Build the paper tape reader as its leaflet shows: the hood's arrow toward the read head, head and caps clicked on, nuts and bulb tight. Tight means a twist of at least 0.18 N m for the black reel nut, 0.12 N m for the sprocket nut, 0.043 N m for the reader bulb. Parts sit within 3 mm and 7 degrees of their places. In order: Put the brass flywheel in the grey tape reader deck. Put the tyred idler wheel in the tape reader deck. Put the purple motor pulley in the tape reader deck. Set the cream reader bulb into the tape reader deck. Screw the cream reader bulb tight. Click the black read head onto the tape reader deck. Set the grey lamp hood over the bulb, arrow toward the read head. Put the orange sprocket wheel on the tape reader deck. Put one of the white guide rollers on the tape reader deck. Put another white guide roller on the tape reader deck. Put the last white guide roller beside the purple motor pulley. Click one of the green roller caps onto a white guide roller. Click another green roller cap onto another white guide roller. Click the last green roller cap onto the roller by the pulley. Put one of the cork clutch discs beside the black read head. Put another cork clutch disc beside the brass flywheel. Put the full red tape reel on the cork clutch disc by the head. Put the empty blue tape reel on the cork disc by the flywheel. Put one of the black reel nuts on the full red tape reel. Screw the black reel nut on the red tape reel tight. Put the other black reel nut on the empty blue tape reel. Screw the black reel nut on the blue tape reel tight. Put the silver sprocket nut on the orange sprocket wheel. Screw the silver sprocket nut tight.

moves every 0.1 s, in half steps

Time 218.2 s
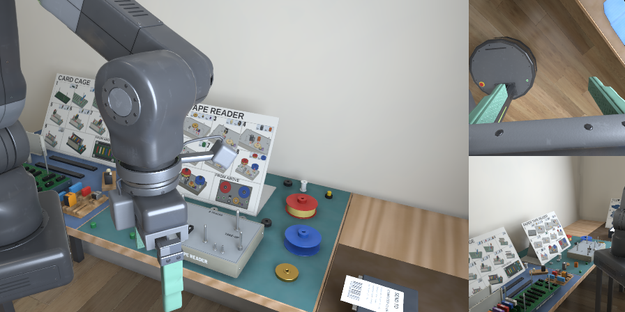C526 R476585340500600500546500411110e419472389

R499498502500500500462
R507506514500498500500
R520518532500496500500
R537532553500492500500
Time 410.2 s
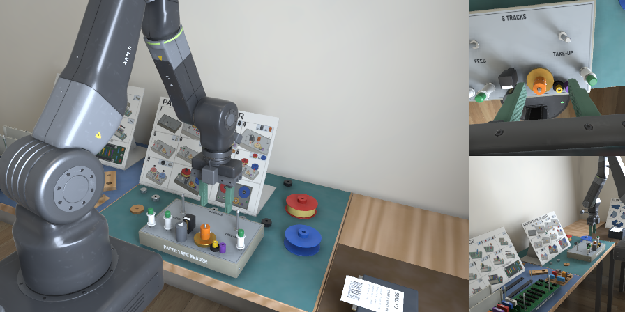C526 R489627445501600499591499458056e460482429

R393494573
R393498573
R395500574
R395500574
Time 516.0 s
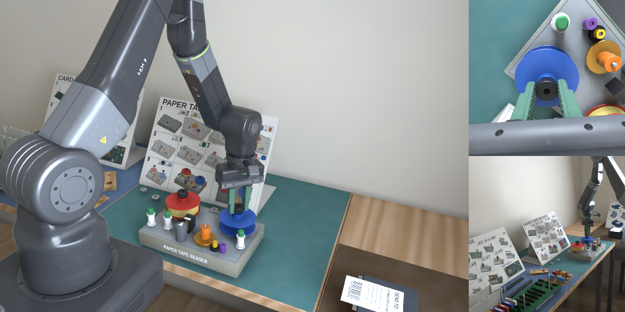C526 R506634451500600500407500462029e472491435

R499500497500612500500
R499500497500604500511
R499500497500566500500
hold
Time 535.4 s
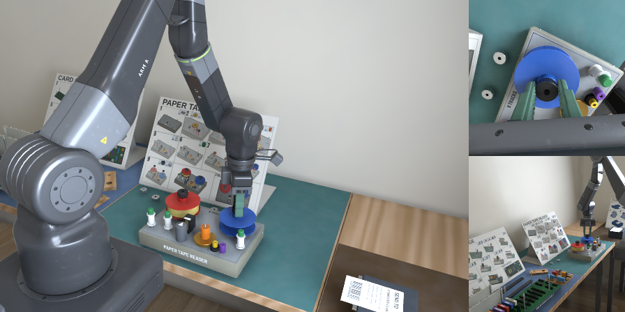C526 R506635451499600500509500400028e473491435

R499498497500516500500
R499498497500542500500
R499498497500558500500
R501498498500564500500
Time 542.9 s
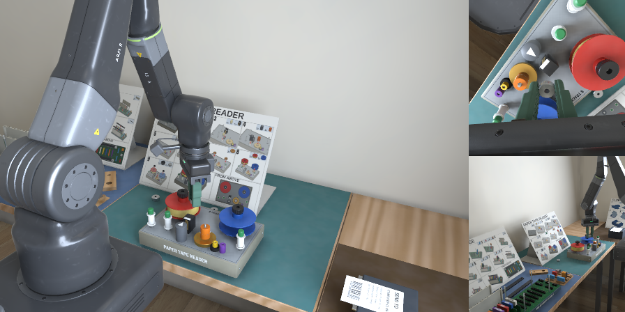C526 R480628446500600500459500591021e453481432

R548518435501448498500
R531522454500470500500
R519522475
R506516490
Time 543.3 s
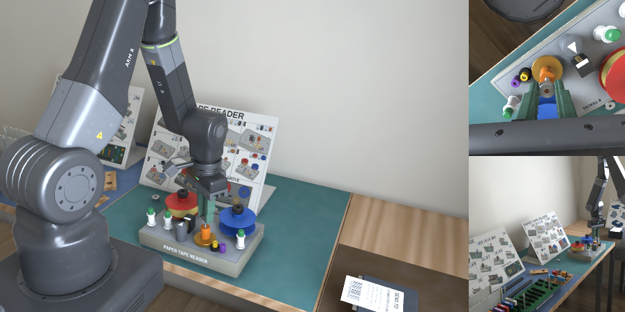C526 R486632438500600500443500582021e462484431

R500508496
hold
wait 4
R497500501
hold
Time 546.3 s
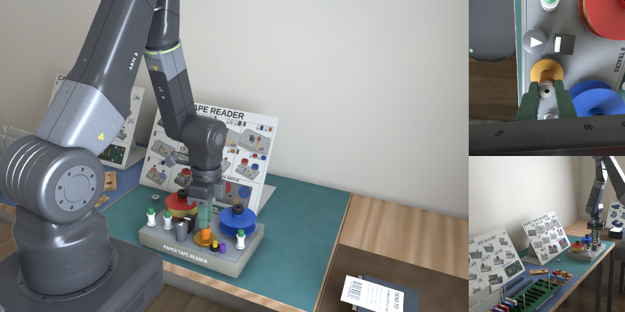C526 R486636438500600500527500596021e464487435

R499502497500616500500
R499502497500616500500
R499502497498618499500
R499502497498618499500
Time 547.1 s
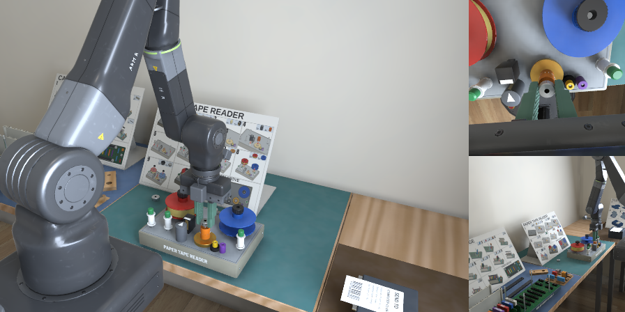C526 R486636438500600500591500458021e464487435

R499502497500618500500
R499502497500616500500
R498502499500616500500
R498502499500618500500
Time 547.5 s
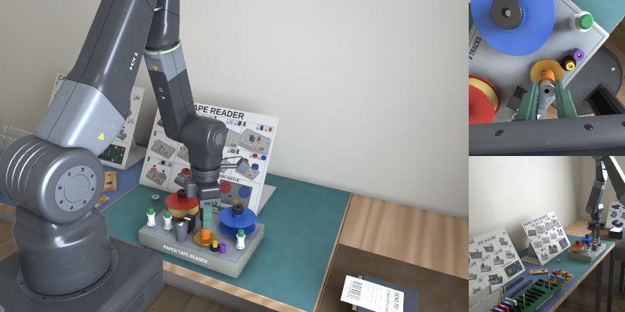C526 R486636438500600500516500401021e464487435

R498502499500618500500
R498502499500618500500
R498502499500616500500
R498502499500616500500
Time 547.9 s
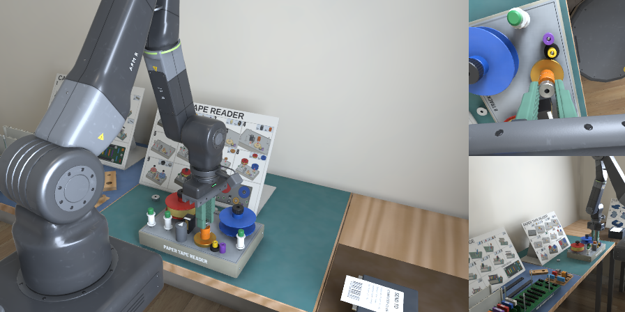C526 R486636438500600500435500424021e464487435

R498502499500618500500
R498502499500618500500
R498502499500616500500
R498502499500608500511
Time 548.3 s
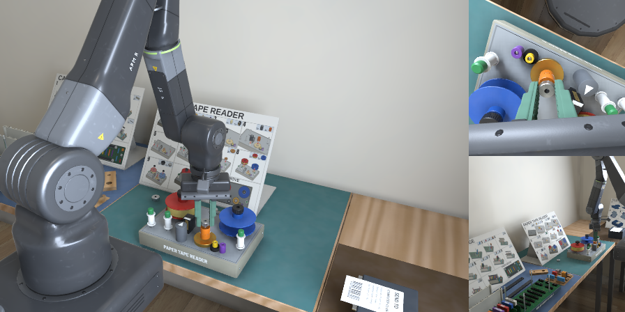C526 R486636438500600500400500501021e464487435

R498502499500570500500
hold
R498502499500504500500
R498500499500492500500
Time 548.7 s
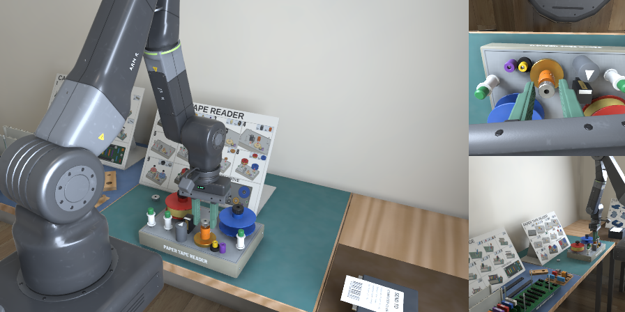C526 R485637438500600500405500532032e464488436

R499498497500450500500
R501498498500406500500
R501498498500386500500
R498500499500384500500
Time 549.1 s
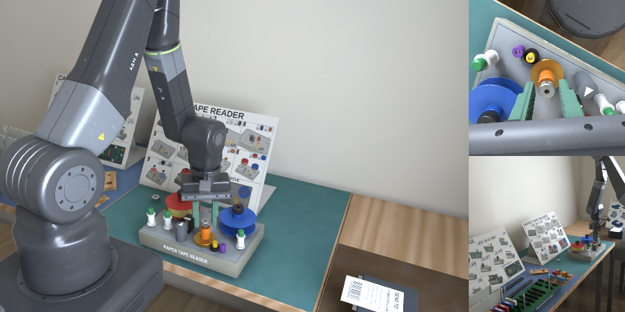C526 R486636438500600500403500475032e465488435

R498500499500382500500
R498500499500382500500
R499498497500382500500
R499498497499382502500
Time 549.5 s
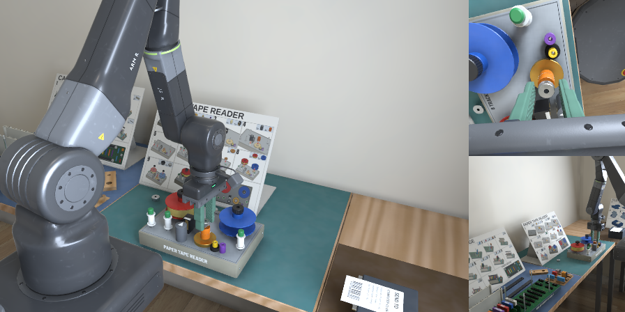C526 R485636438500600500456500410032e464488436

R500498500499382502500
R500500500502382501500
R498500499502382501500
R499500497500382500500
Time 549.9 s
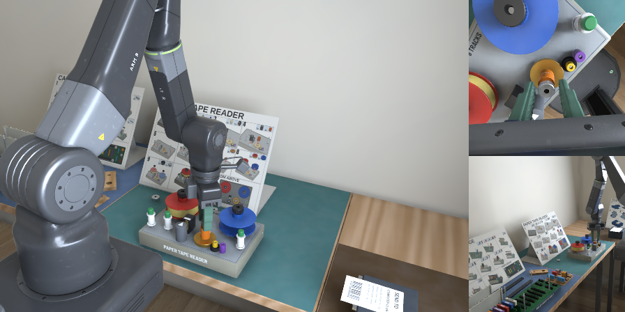C526 R486636438499600500541500409032e465488435

R498498499500382500500
R498498499500382500500
R500498500500382500500
R501500498500382500500
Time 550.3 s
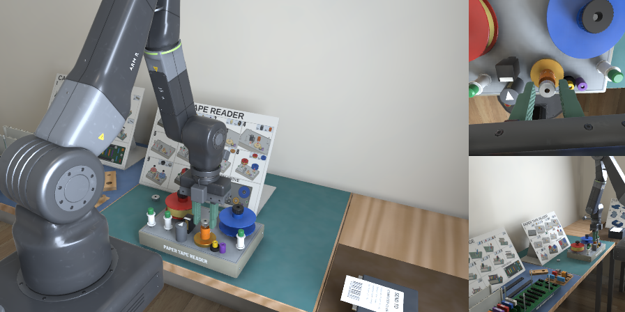C526 R486636438499600500596500473032e465488435

R499500497500382500500
R498500499500382500500
R498498499500382500500
R498498499502382501500
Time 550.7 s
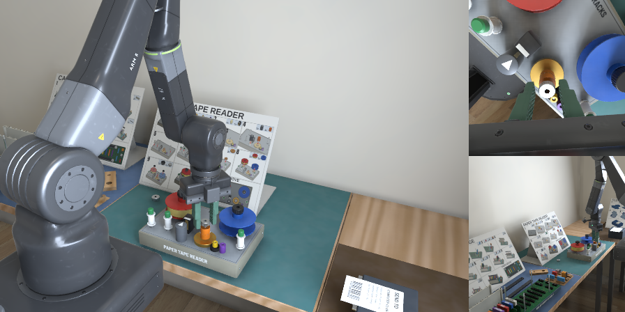C526 R486636438500600499582501557032e464488436

R499500497502382501500
R501500498500382500500
R501500498500382500500
R498498499500382500500
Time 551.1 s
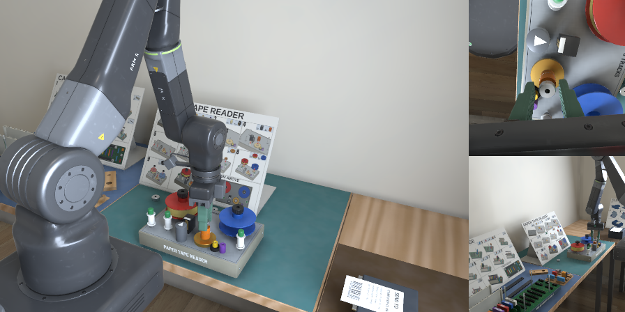C526 R486636438500600499520501598032e465488436

R498498499500382500500
R498498499502388501469
R499500497502418501500
R501500498500454500500
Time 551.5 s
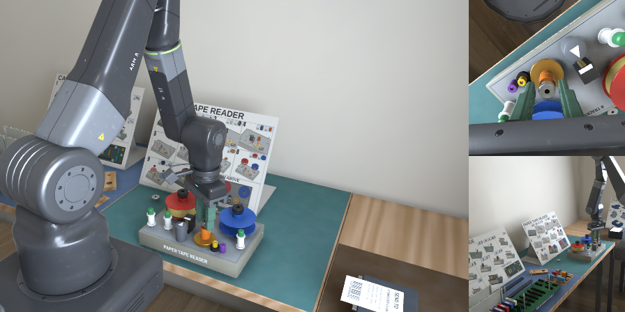C526 R486636438500600500441500581031e465488435

R498500499500480500500
hold
hold
hold
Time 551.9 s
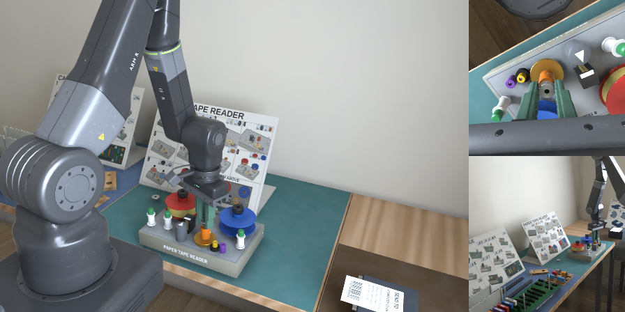C526 R486636438500600500431500572021e465488435

hold
R499500497500546500500
R499500497500592500500
R499500497500610500500
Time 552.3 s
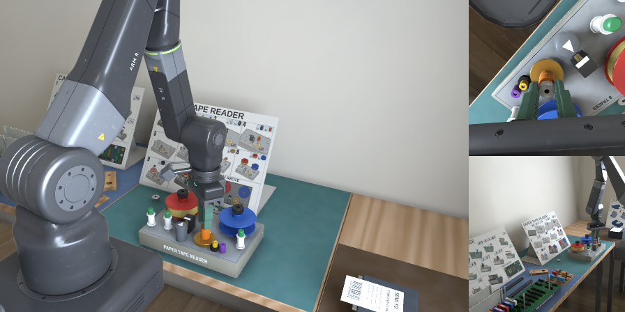C526 R486636438500600500467500594021e465488435

R499500497500612500500
R499500497498612499500
R499500497498612499500
R499500497500612500500
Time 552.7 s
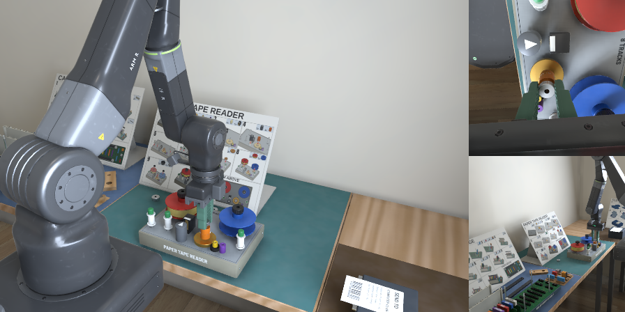C526 R486636438500600500548500588021e465488436

R499500497500612500500
R499500497498612499500
R499500497498612499500
R499500497500612500500
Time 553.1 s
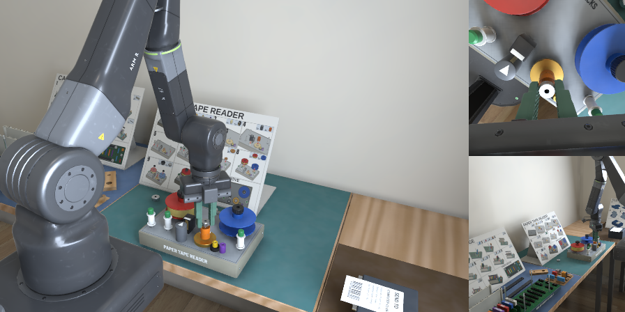C526 R486636438500600500597500524021e465488436

R499500497500610500500
R499500497500610500500
R499500497500612500500
R499500497500612500500
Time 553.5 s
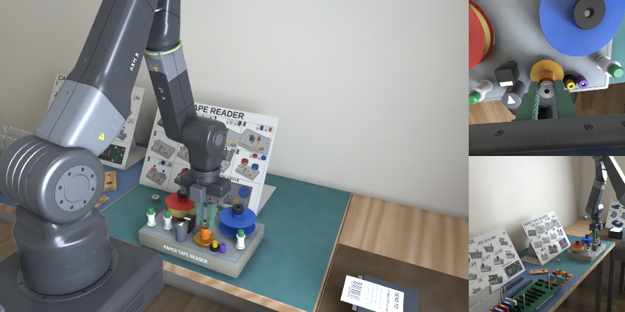C526 R486636438500600500589500454021e465488435

R499500497500612500500
R499500497500612500500
R499500497500612500500
R499500497500612500500
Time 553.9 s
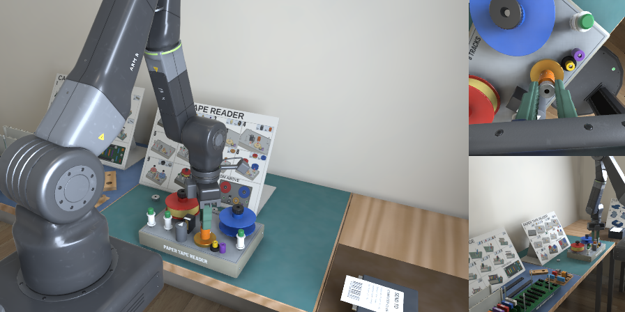C526 R486637438500600500516500401021e465488435

R499500497500612500500
R499500497500612500500
R499500497500612500500
R498500499500610500500
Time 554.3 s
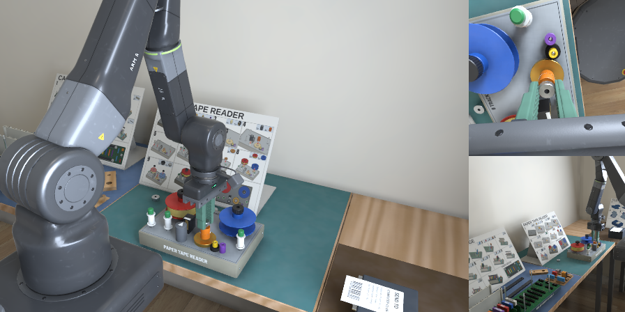C526 R486637438500600500438500421021e465488435

R498500499500610500500
R498500499500612500500
R499500497500612500500
R499500497500612500500
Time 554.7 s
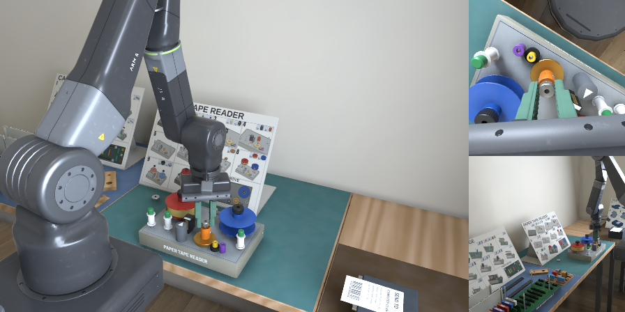C526 R486637438500600500400500492021e465488436

R499500497500604500511
R498500499500566500500
R498500499500526500500
hold
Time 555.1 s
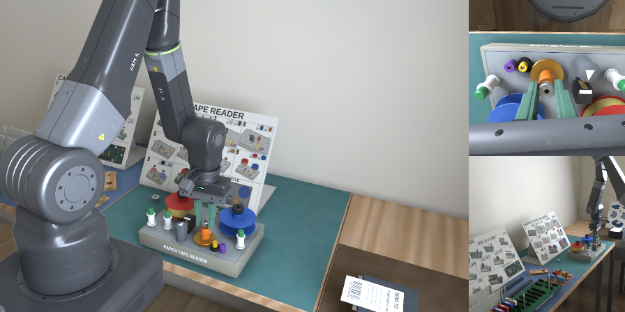C526 R486637438500600500405500532021e465488436

hold
hold
hold
hold
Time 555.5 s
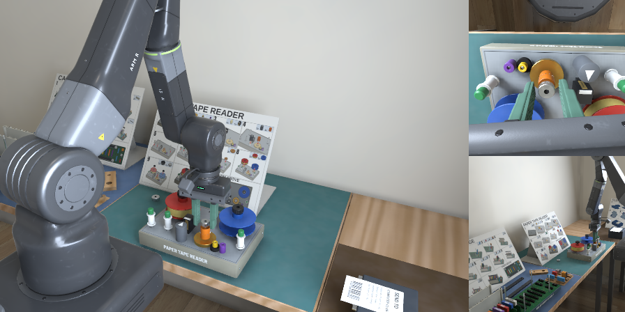C526 R485637438500600500405500532032e465488436

R501500498500492500500
R499500497500450500500
R498498499500406500500
R498498499500386500500
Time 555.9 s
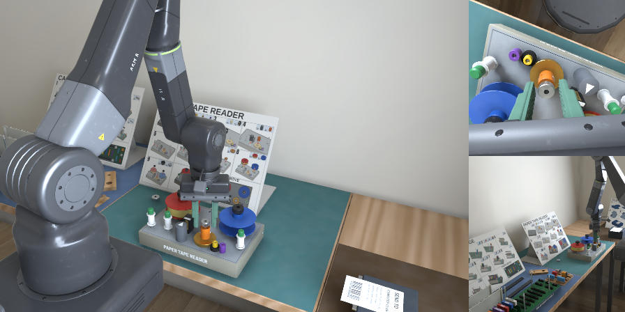C526 R485637438500600500401500486032e465488436

R500498500500384500500
R501500498500382500500
R499500497500382500500
R498500499500382500500
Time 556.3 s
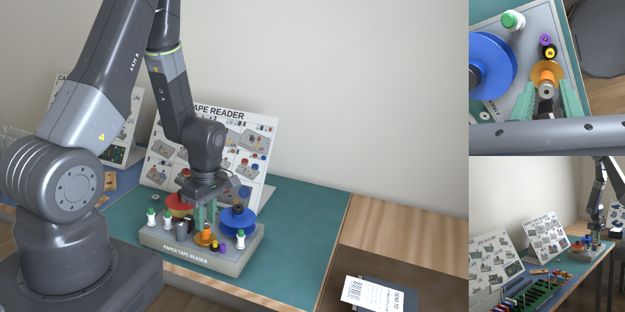C526 R486637438500600500447500415032e465488436

R498498499500382500500
R498498499500382500500
R499498497499382502500
R499500497499382502500
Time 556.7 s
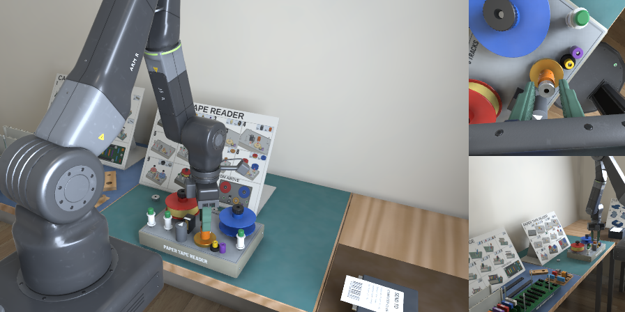C526 R486637438500600500531500405032e465488436

R500500500500382500500
R500500500500382500500
R498498499500382500500
R499498497502382501500
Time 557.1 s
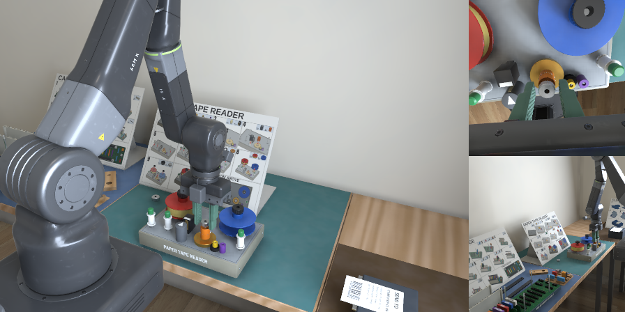C526 R486637438500600500593500463032e465488436

R499498497502382501500
R500500500500382500500
R498500499500382500500
R498500499500382500500
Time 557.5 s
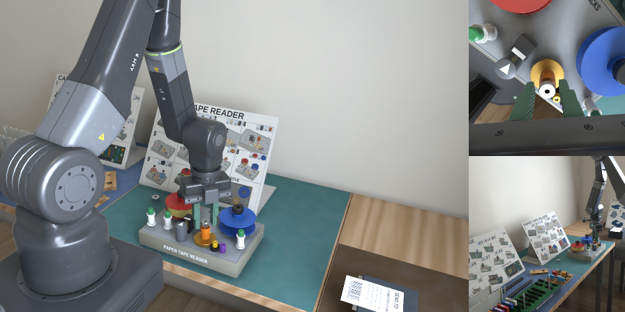C526 R485637438499600500588501547032e465488436

R499498497500382500500
R499498497500382500500
R500498500500382500500
R500500500502382501500
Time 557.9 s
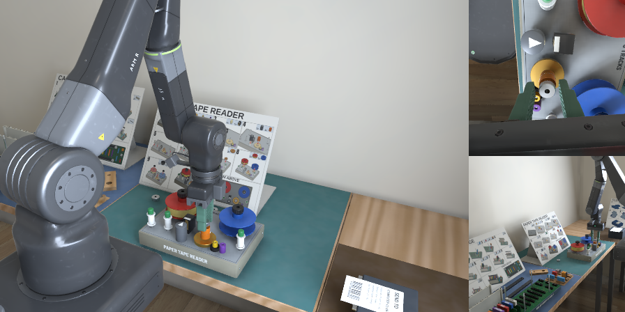C526 R486637438500600499520501598032e465488436

R498500499502382501500
R499500497500382500500
R499498497500388500469
R498498499500418500500
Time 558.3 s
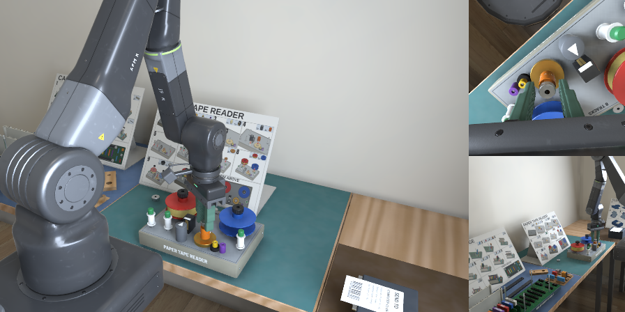C526 R486637438500600499441500581032e465488436

R500498500502454501500
R498500499500480500500
hold
R499500497
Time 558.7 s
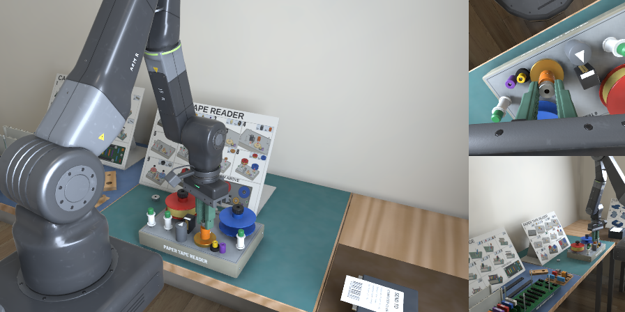C526 R486637438500600499431500572021e465488436

hold
hold
hold
R499500497500546500500
R499500497500592500500
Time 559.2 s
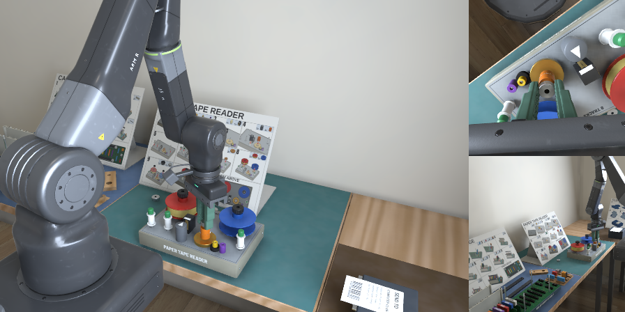C526 R486637438500600500449500586021e465488436

R499500497500610500500
R499500497500612500500
R499500497500612500500
R499500497498612499500
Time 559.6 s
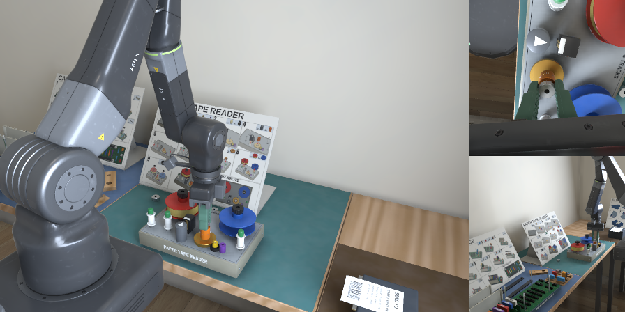C526 R486637438500600500528500596021e465488436

R499500497498612499500
R499500497500612500500
R499500497500610500500
R499500497498610499500
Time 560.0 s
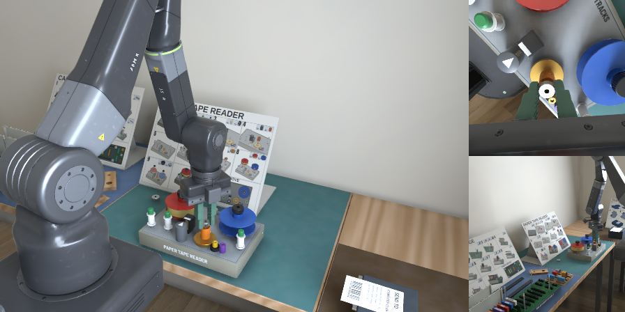C526 R486637438500600500590500544021e465488436

R499500497498612499500
R499500497498612499500
R499500497500612500500
R499500497500612500500
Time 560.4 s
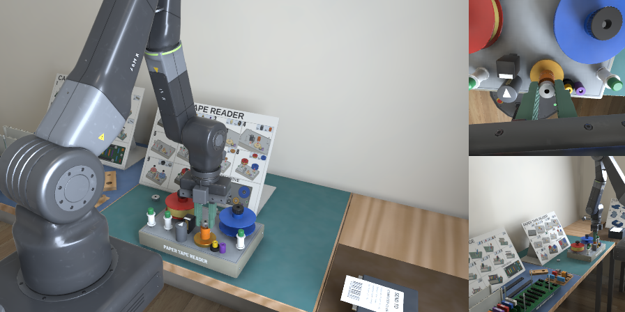C526 R486637438500600500593500464021e465488436

R499500497500612500500
R499500497500610500500
R499500497500610500500
R499500497500612500500
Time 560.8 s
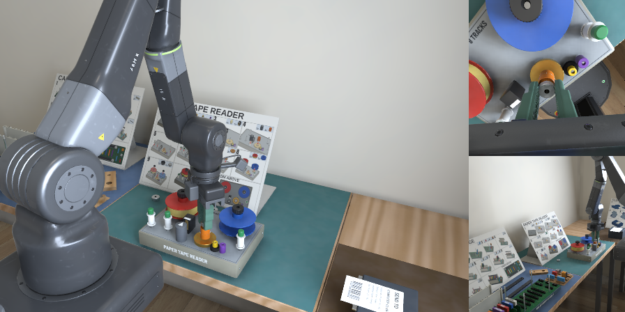C526 R486637438500600500546500411021e465488436

R499500497500612500500
R499500497500612500500
R499500497500612500500
R499500497500612500500
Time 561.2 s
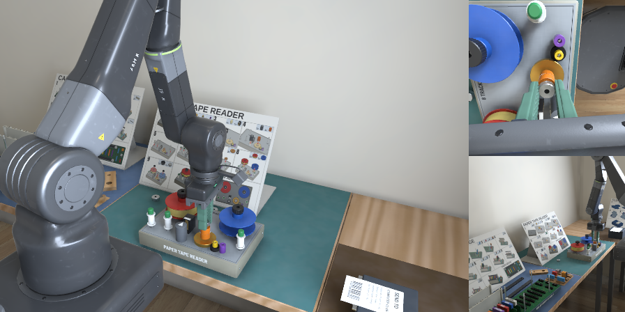C526 R486637438500600500456500410021e465488436

R499500497500612500500
R499500497500612500500
R499500497500610500500
R499500497500610500500
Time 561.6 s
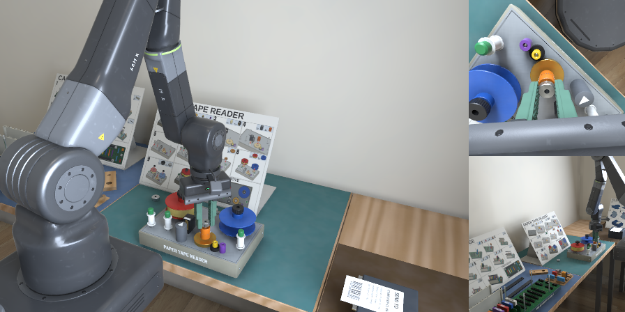C526 R486637438500600500404500471021e465488436

R499500497500612500500
R499500497500606500511
R499500497500566500500
R499500497500524500500
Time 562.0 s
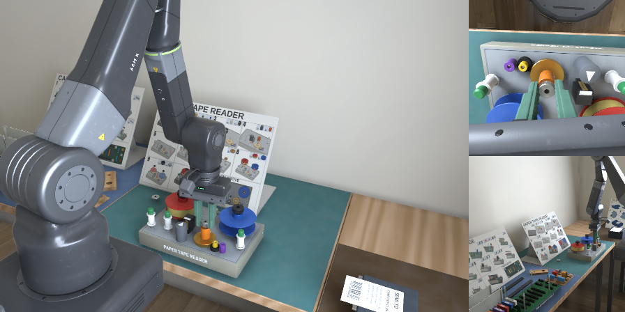C526 R486637438500600500405500531021e465488436

hold
hold
hold
R500500500500492500500
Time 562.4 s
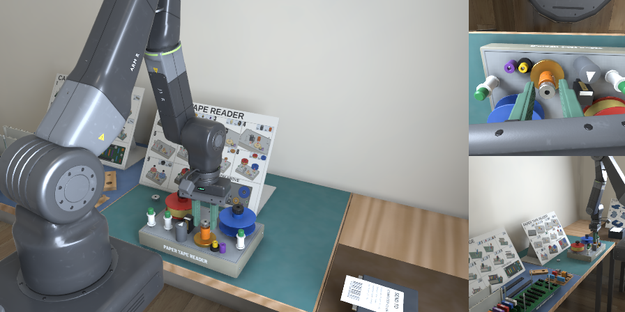C526 R486637438500600500405500530032e465488436

R500500500500450500500
R498498499500408500500
R498498499500386500500
R498498499500382500500
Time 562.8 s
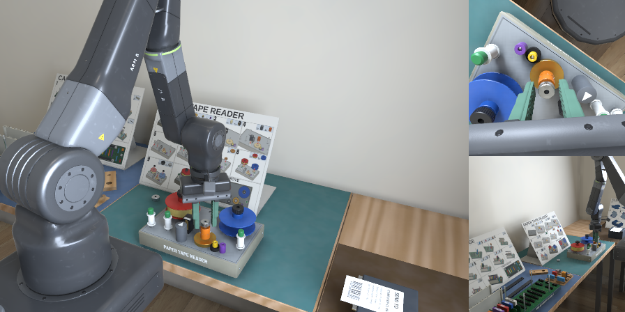C526 R486637438500600500406500465032e465488436

R498500499500382500500
R498500499500382500500
R499500497500382500500
R501498498500382500500
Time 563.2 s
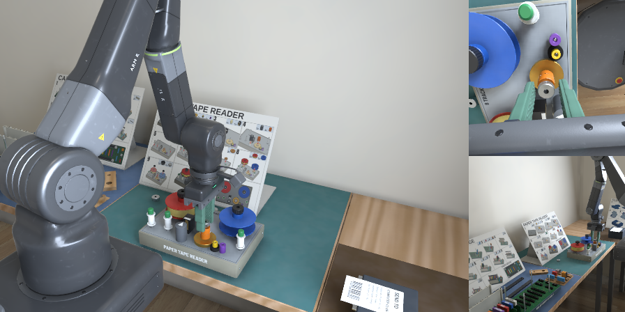C526 R485637438500600500467500406032e465488436

R500498500499382502500
R498498499499382502500
R499500497500382500500
R499500497500382500500
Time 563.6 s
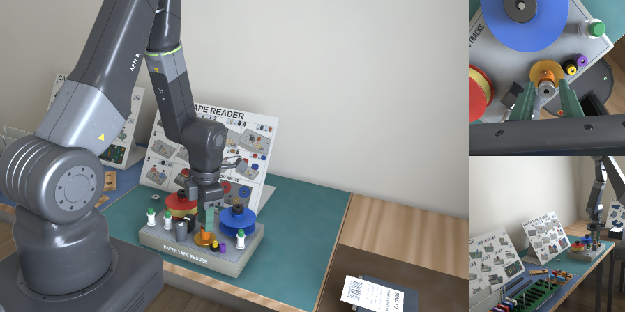C526 R486637438500600500552500414032e465488436

R498500499500382500500
R498498499502382501500
R498498499500382500500
R501498498500382500500
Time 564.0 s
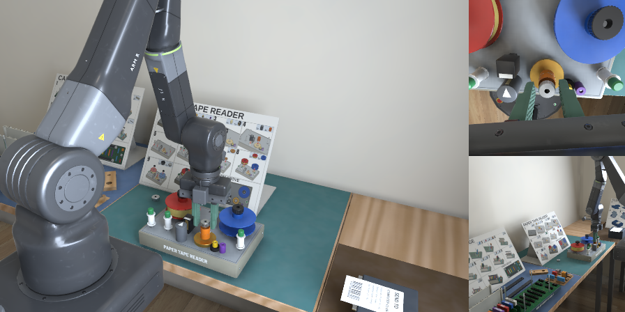C526 R485637438500600500599500485032e465488436

R498500499500382500500
R498500499500382500500
R498500499500382500500
R501498498500382500500
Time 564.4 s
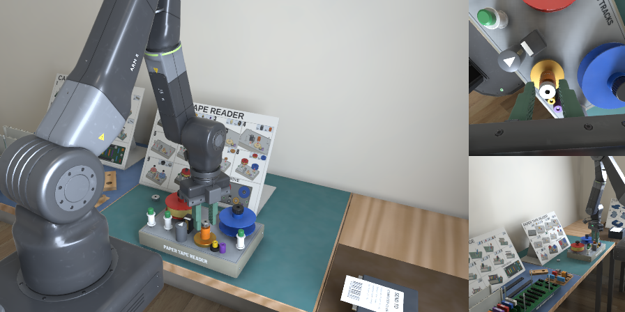C526 R485637438500600499582500557032e465488436

R501498498500382500500
R499500497500382500500
R498500499500382500500
R498498499502382501500
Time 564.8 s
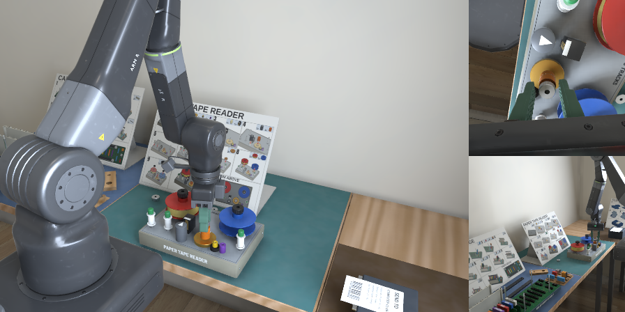C526 R486637438500600499497501600032e465488436

R498498499502382501500
R501500498500388500469
R499500497500418500500
R498498499500454500500
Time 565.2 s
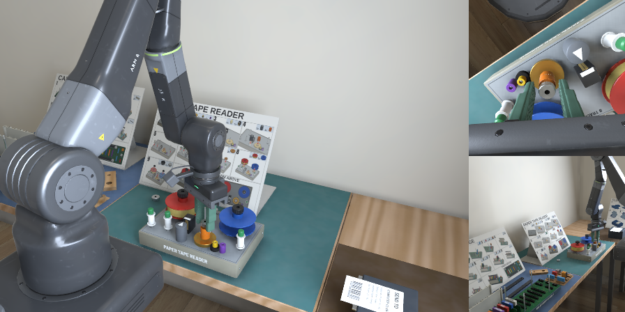C526 R486637438500600500437500578032e465488436

R498498499500480500500
hold
hold
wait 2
R499500497500546500500
